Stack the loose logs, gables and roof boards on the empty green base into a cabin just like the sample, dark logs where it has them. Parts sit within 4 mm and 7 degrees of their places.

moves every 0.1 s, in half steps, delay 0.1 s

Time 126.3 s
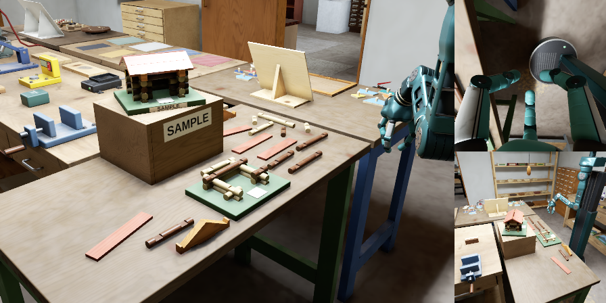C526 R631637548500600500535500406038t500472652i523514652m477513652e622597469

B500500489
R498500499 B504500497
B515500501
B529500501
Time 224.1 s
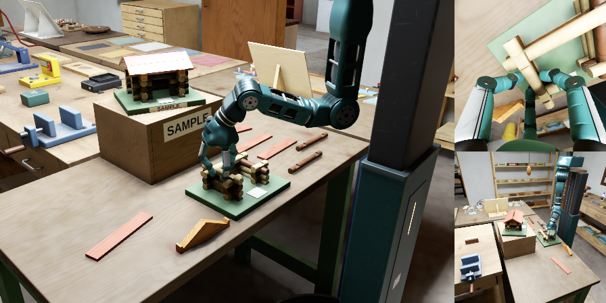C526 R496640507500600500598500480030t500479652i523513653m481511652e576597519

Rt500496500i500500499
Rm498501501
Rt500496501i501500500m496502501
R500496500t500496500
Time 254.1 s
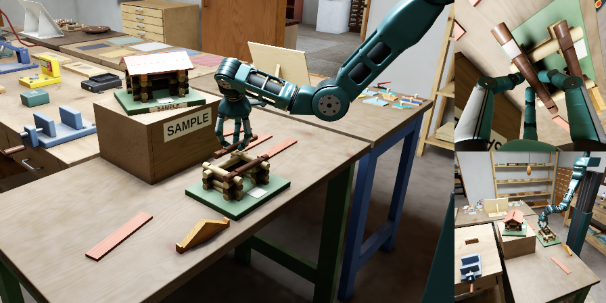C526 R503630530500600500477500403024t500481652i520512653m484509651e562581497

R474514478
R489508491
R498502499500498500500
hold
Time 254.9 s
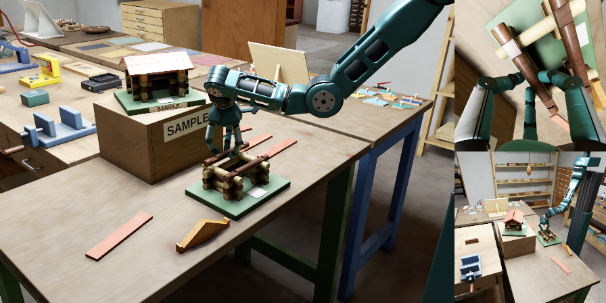C526 R499634528500600500477500403024t500481652i520512653m484509651e559580496

R499512502
hold
R500502500
R502502501
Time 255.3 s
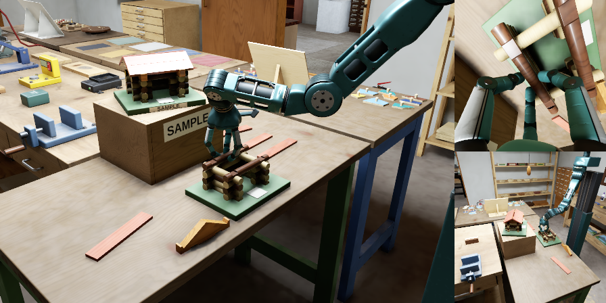C526 R499636528500600500476500403024t500481652i520512653m484509651e559579496

R504502501
R502500501
R497500503
R496500502
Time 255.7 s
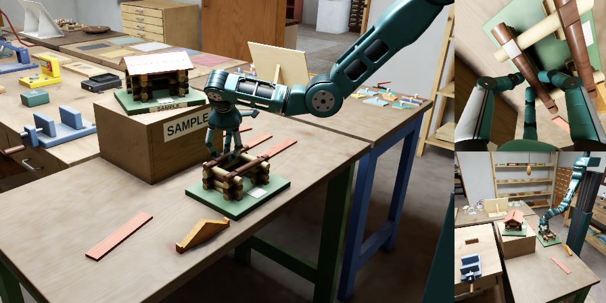C526 R499636528500600500476500403024t500481652i520512653m484509651e560580496

R497500497
R500500494
hold
R504504498
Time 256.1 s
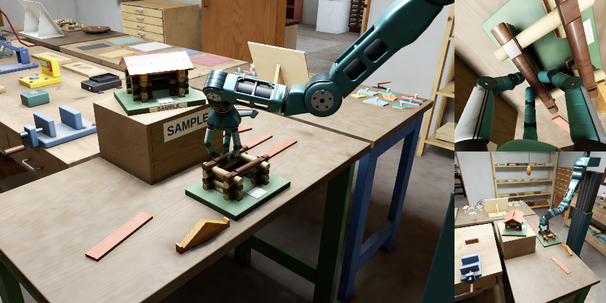C526 R499636528500600500476500403024t500481652i520512653m484509651e559579496

R502506501
hold
hold
hold
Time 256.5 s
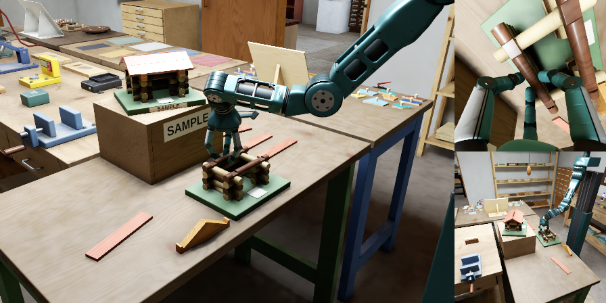C526 R499637528500600500476500403024t500481652i520512653m484509651e559579496

hold
Rt500500499i495497498m501499499
Rt500496500i499500499m496502500
Rt500493501i502501500m493504501
Rt500493501i503502499m493504501
Rt500495501m495503501
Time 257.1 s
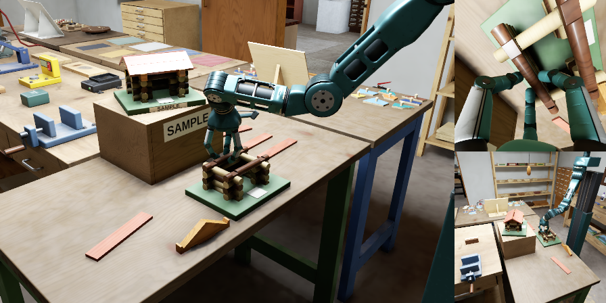C526 R499637528500600500476500403030t500477652i521512653m481511652e559579496

hold
R500494500t500497500i503502500m497502500
R500490500
R499488502502498504500
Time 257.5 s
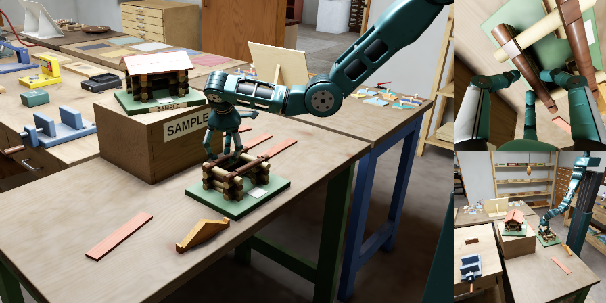C526 R499636528500600500476500403040t500471652i525514652m475514652e559579496

R500486500502500507500
R501480498505502512500
R504470495507506519500m501500500
R503458481507522532500
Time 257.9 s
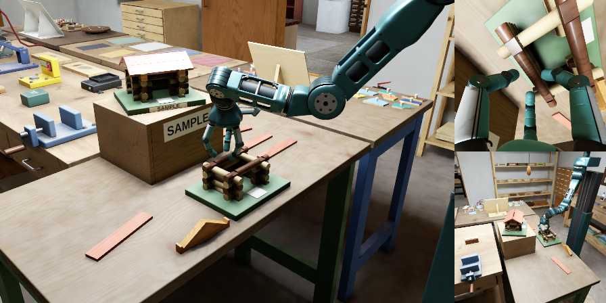C526 R499633528495600502476501403043t500470652i526515652m474515652e562581495

R499452467506540545500
R498462456497554553500
R496474449487562555500
R495486448477564554500
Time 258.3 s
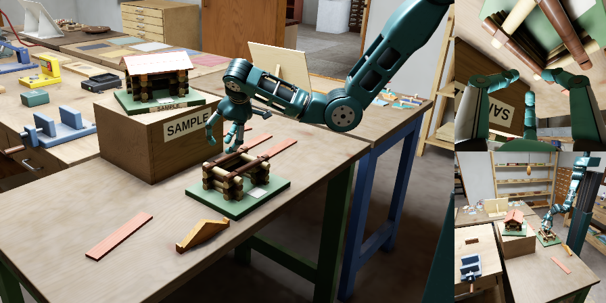C526 R498624522466593510452492413042t500470652i526515652m475514652e572588490

R493492447467560553500
R493496447457558550500
R493498447450556546500
R492500445442552540500
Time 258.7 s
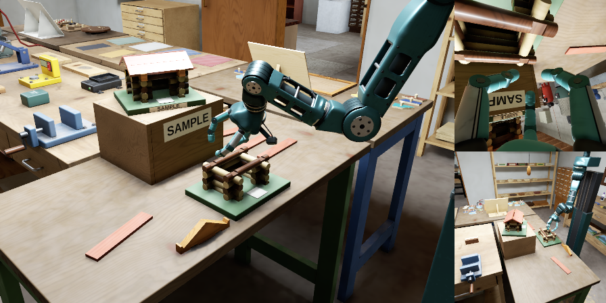C526 R496621510437576514430451448042t500470652i526515652m475514652e581592487

R490500444436550535500
R490500444432548526500
R490500444428546520500
R490500444426546510500
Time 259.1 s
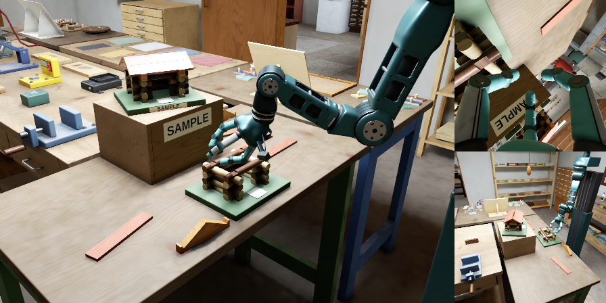C526 R494621497423563510437423505042t500470652i526515652m475514652e588594486

R489500443423546500500
R487500444426546491500
R486500446428548483500
R485502444433550474500
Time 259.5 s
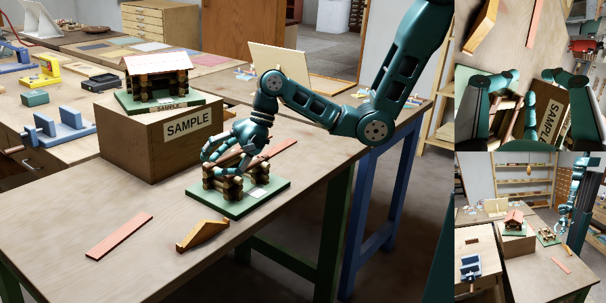C526 R492621485425566502451442565042t500470652i526515652m475514652e589594487

R485508444438552468500
R486516446446556461500
R486522449454558455500
R486536449465560449500i499500500
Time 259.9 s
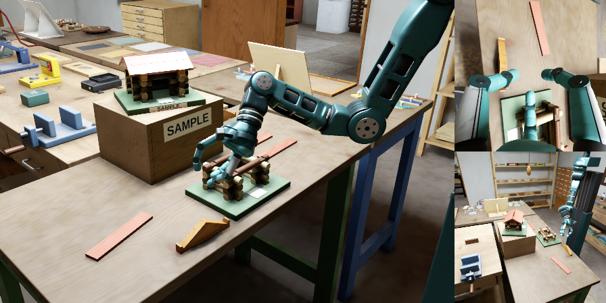C526 R490623472442581496477489597042t500470652i526515652m475514652e582592487

R488552453475558444500
R489562464489548446500
R490566475498534451500
R493556486502518464500
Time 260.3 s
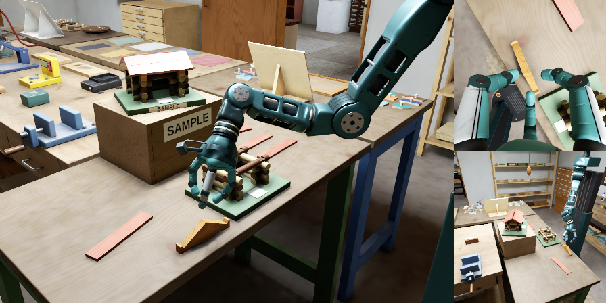C526 R488634463477597497519508598042t500470652i525515652m475514652e570587483

R497540495502508476500
R501524498503502484500
R503514500502500491500
hold
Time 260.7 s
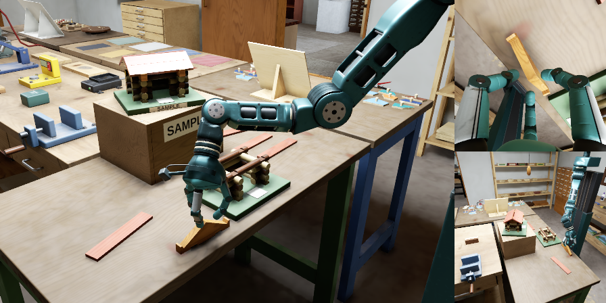C526 R487643460498600500529501596042t500470652i525515652m475514652e559580481

hold
hold
hold
R498520499
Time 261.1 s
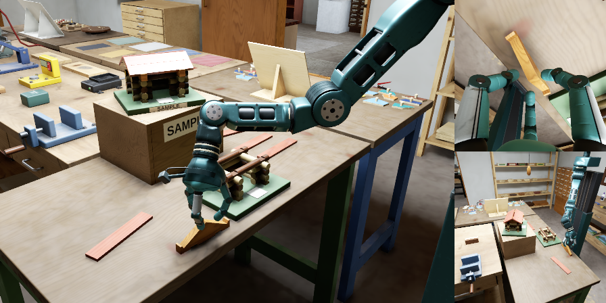C526 R488644460500600500529500596042t500470652i525515652m475514652e558580481

R498538496
R498540496
R498536499
R500526500
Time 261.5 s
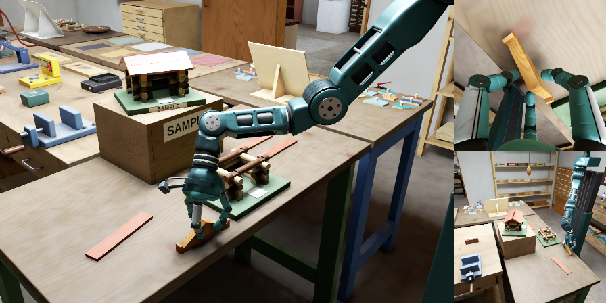C526 R487652460500600500529500596042t500470652i525515652m475514652e557578481

R500514500t500502500i498499500m502499500
Rt500508500i493496500m507496500
Rt500509500i493496500
Rt500503499i496498499m505497499
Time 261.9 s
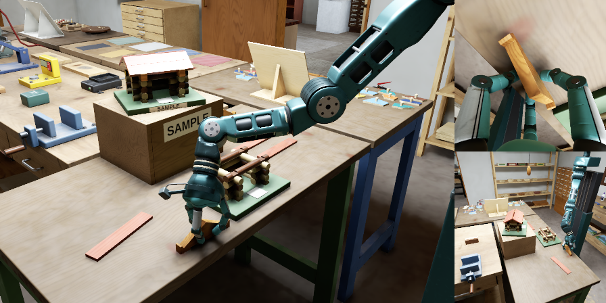C526 R487654460500600500529500596033t500475652i522513652m479512652e556577481

Rt500501500i499500500m501499500
Rt500502500m501499500
Rt500504499i496497498m504498498
Ri495497498m505497498
hold
R500500500
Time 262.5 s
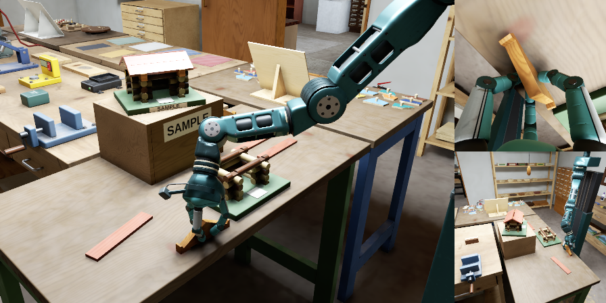C526 R487654460500600500529500596025t500480652i520511652m483510651e556578481

hold
Rm502499499
hold
hold
R500492500
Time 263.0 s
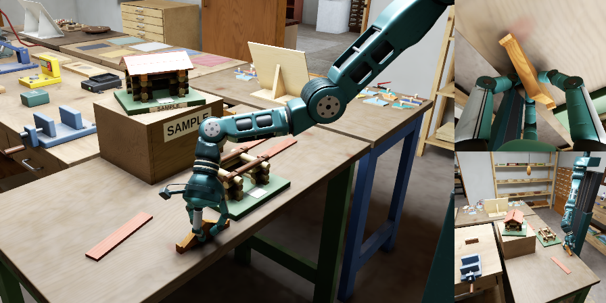C526 R487654460500600500529500596025t500480651i520511652m483510651e556578481

R500482500
R502466501m503498499
R502450504500502500500
R507432514500508500500t500502499i494497498
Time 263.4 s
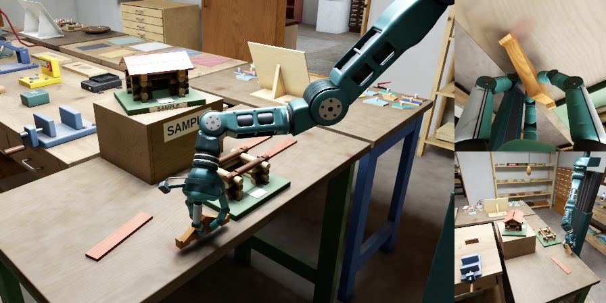C526 R487649460499600500529500596025t500480651i520511652m484509651e557579481

R512420526500516500500
R519420545500528500500
R528426566501540498500
R537440585500554497500
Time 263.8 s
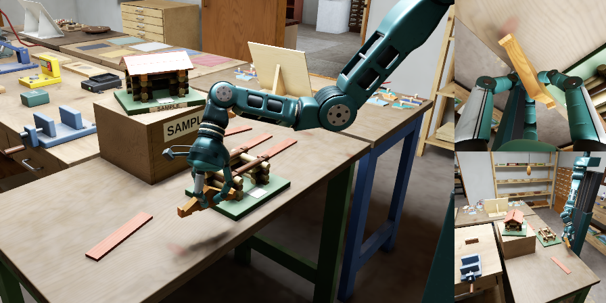C526 R490632467499600500544501590024t500480651i519511652m484509651e563583483

R543454600500564497500
R548472610501568498500
R547486614501570498500
R548496616500572500500
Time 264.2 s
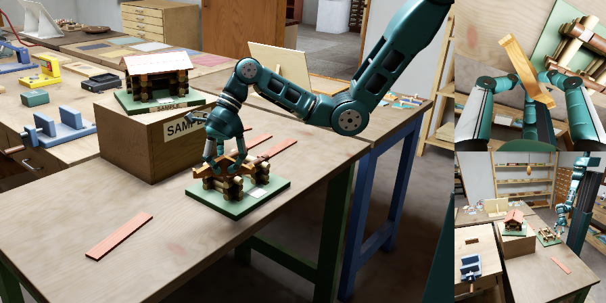C526 R500624489499600500580500560024t500480651i519511652m484509651e574589489

R547502614500572500500
R547504614501570498500
R545506613501570498500
R540510598501560498500
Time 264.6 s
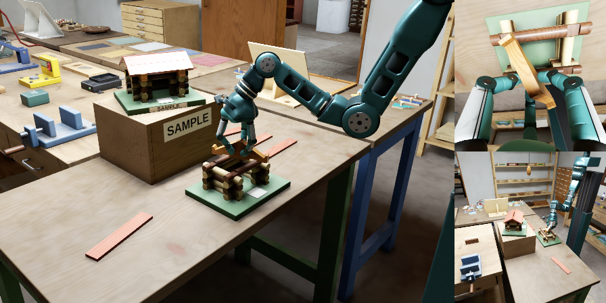C526 R510624514499600499599501511024t500480651i519511652m484509651e584592494

R533512578503548500500
R522514554504532498500
R514514530501520498500
R504510514
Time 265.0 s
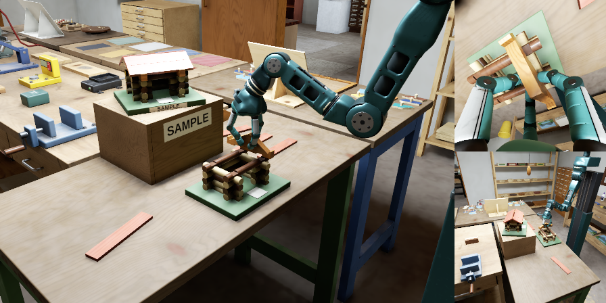C526 R517626529500600500598500480024t500480651i519511652m484509651e588593496

R502504504503502500500
hold
R500500500
hold
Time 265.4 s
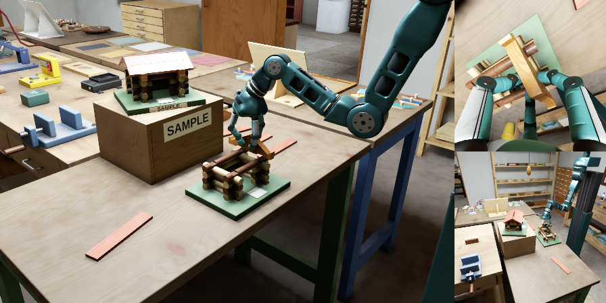C526 R517627530500600501597500477024t500480651i519511652m484509651e588594496

R497508500501500496500
R496516502504500493500
R496516502
R499510502
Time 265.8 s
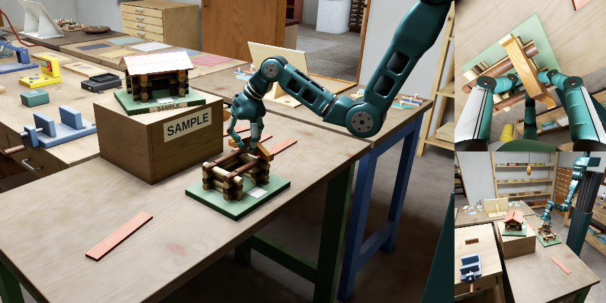C526 R517629530503600502597497477024t500480651i519511652m484509651e587593496

R500506500500502500500
R502504501
R503502500
hold
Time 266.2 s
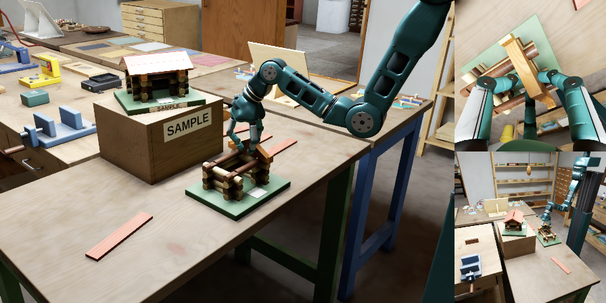C526 R517631530503600502597497477024t500480651i519511652m484509651e588593496

R500500497
R498500496
R497500500
R496500505
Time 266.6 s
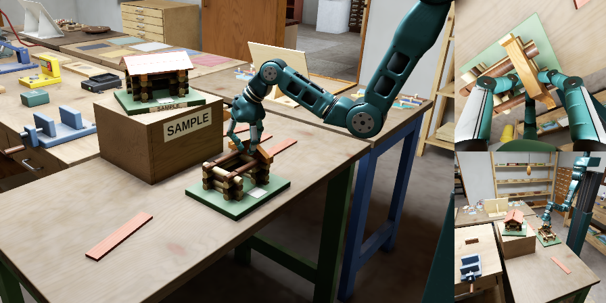C526 R516631530503600502597497477024t500480651i520511652m484509651e588593496

hold
R502500504
R502504501
R501506498
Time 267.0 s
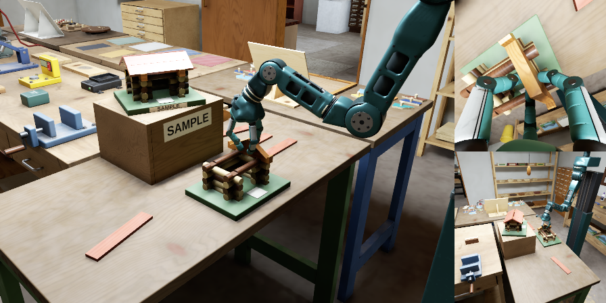C526 R516631531503600502597497476024t500480651i520511652m484509651e587593496

hold
R501500498
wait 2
Rt500502500
Rt500499500i497498498m501500499
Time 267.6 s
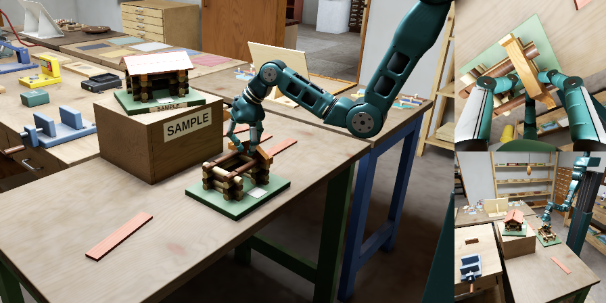C526 R516632530503600502597497477024t500480651i520511652m484509651e588593496

Rt500496501i501500500m496502501
Rt500494501i503502500m494504501
Rt500494501m494504501
hold
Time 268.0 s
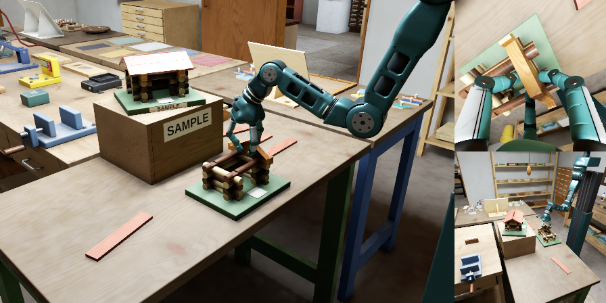C526 R516632530503600502597497477032t500476652i521512652m480512652e588593496

Rt500497500i502501500m497502500
R498496499t500497500i503502500m497502500
R498490499
R498482499
